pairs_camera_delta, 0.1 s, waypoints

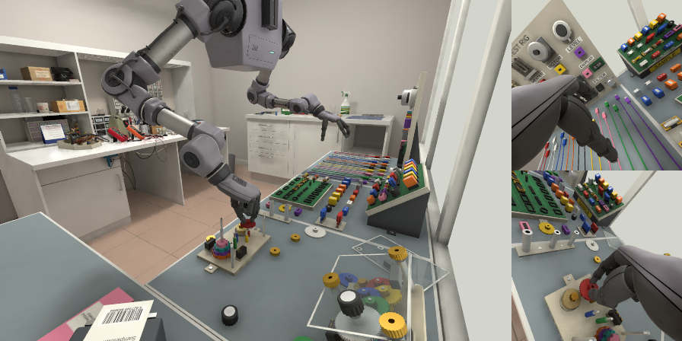R -22 134 632, 6 95 31, 100 -4 -6, 0, tips 14 36 124, 21 58 126, 5 45 63, -12 43 56, -28 41 51. L 384 -163 1122, 21 96 18, -81 7 58, 96, tips 15 12 123, 26 -105 124, 5 -106 125, -16 -106 122, -40 -102 103. Base. Camera 391, -1 -95 -31

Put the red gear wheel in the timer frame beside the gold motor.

R: position x=+0 y=+3 z=+0 rotation rx=+2.2 ry=+0.4 rz=-1.3 grip=-1 thumb thumb_x=+2 thumb_y=+9 thumb_z=-3 index index_x=-1 index_y=-9 index_z=-3 middle middle_x=+0 middle_y=+0 middle_z=+0 ring ring_x=+0 ring_y=+0 ring_z=+0 little little_x=+0 little_y=-1 little_z=+1 | base forward=+1 left=+0 turn_left=+0.0
